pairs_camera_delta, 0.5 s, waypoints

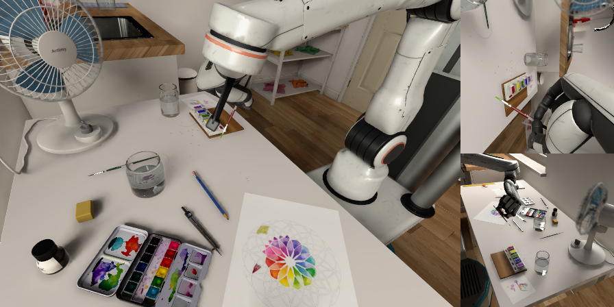R 22 -133 591, 47 22 86, -74 -42 52, 0, tips 24 56 155, 27 77 156, 9 64 89, -15 61 80, -31 57 75. Base. Camera 436, 7 -77 -63

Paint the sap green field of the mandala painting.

position x=+33 y=+83 z=-71 rotation rx=-10.6 ry=-16.4 rz=-1.9 thumb thumb_x=+1 thumb_y=+5 thumb_z=-3 index index_x=+1 index_y=-5 index_z=-3 ring ring_x=+1 ring_y=+0 ring_z=+0 little little_x=+1 little_y=+0 little_z=+0 | base forward=+0 left=+0 turn_left=+0.0
